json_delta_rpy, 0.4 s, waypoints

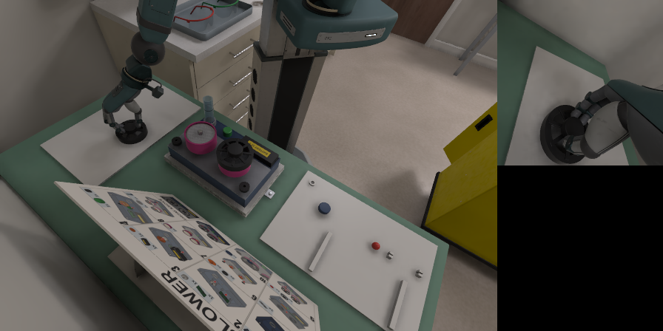R 153 -597 40, 0 0 -100, 13 -99 0, 28, tips 15 25 124, 24 67 125, 6 68 125. Base. Camera 716 -421 563, -54 20 -81, 26 96 6

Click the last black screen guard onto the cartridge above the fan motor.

{"arm": {"position": {"x": 0.1, "y": -0.4, "z": 37.1}, "rotation": {"roll": 0.0, "pitch": 0.1, "yaw": 0.0}, "grip": 0.14, "thumb": {"thumb_x": 1.0, "thumb_y": 11.7, "thumb_z": -2.6}, "index": {"index_x": -0.9, "index_y": -6.4, "index_z": -1.5}, "middle": {"middle_x": 0.0, "middle_y": -5.2, "middle_z": -1.5}}}
